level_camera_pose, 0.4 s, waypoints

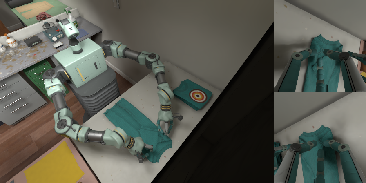R 14 841 234, 59 81 -3, -80 59 3, 21, tips 0 -19 147, 16 10 147, -16 10 147. L 123 838 339, 0 80 -59, -2 -59 -80, 21, tips 0 18 147, 16 -9 147, -16 -9 146. Base. Camera 901, -4 78 62, 100 6 0
R503710309559581497420559503021t500500500i500500500m500500500 L531709335500580441498441420021t500500500i500500500m500500500 B500500500

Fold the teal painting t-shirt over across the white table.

R500704310559580497420559503024t500499500m498500500 L529703338500581441498441419024t500501500i501499500m499499500
